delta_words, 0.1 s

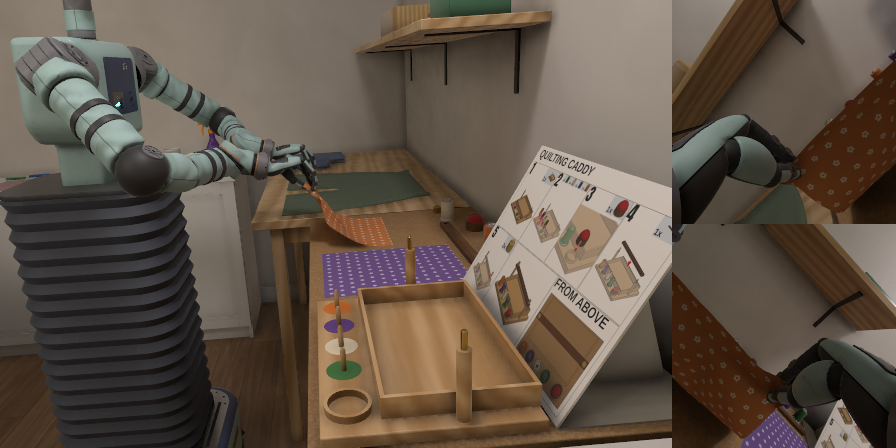R -79 272 1234, 58 81 9, 80 -59 13, 0, tips 13 34 106, 18 43 106, 4 41 105. L -89 272 1436, 58 81 6, -81 58 -7, 0, tips 13 -33 105, 17 -43 106, 4 -44 107. Base. Camera 424, -2 29 96, 100 7 0

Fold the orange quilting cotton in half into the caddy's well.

R right 2 up 51 away 1 tipnear 1 tipleft 6t500509497i499494498m500499500 L right 3 up 52 tipnear 1 cw 1 tipleft 6t500492497i500505498m500504498 B500500500
